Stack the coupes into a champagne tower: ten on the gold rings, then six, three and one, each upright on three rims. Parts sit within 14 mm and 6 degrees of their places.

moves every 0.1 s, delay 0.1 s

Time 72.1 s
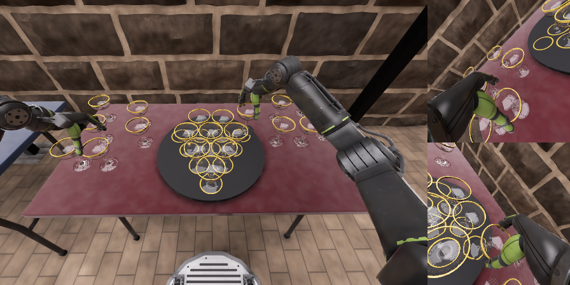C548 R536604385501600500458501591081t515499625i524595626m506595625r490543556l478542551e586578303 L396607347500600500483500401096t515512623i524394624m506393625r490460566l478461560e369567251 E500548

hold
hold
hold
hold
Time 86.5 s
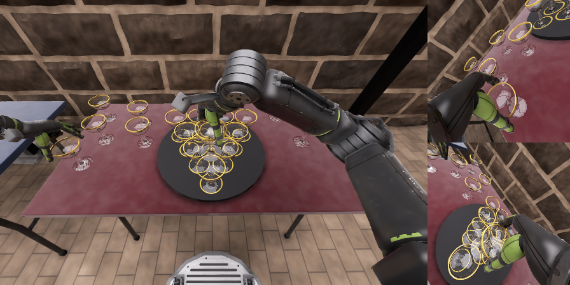C548 R499582336502600502458499591096t515491624i524602625m506603626r490542558l478540553e578567310 L369615347500600500466500406096t515512623i524395625m506394626r490460566l479461559e369568251 E500548

hold
Rr500500504l500500503
Rr500500502l500500502
Rt500499500r500500502l500500502
hold
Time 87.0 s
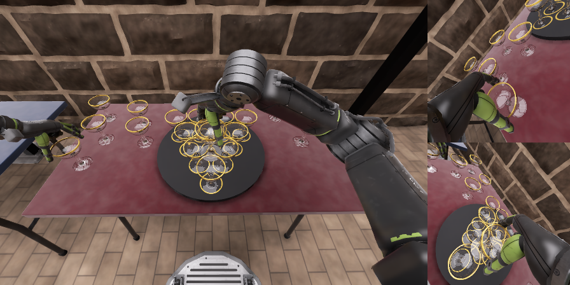C548 R499582336502600502458499591096t515488623i524606624m506606626r490541565l478539558e578567310 L369615347500600500466500406096t515512623i524395625m506394626r490460566l479461559e369568251 E500548

hold
Rr500500501
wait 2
Lt500488502i500512501m500512500
hold
Lt500488501i500511500m500511500
Lt500499501i500496500m500497500
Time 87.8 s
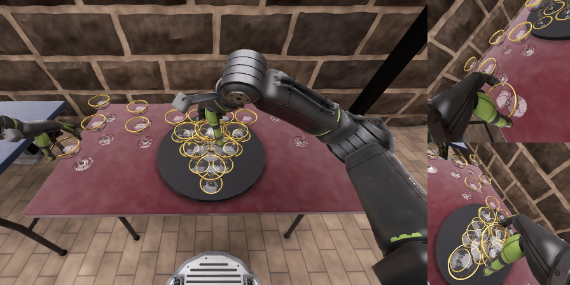C548 R499582336502600502458499591096t515487623i524606624m506606626r490541566l479539559e578567310 L369615347500600500466500406084t515503625i524405626m506404626r490460566l479461559e369568251 E500548

Lt501494502i499499501m500498500r500500498l500500499
Lt501489502i499503502m500501500r500500497l501500497
Lt501487501i499506501m500505500
Lt500489501i500507501r500500497l501499497
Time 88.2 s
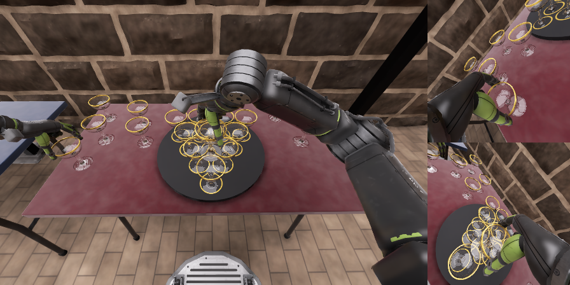C548 R499582336502600502458499591096t515487623i524606624m506606626r490541566l479539559e578567310 L369615347500600500466500406083t515500626i524402626m506403626r490460564l479461558e369568251 E500548

R501494499 L501493499i500508501m500505500r500500497l501500497
R501484499 L501482499t499489501m500505500
R505477500e501483502 L505468500r500500497l500500498
R511476503e510477500 L512458500l500500498
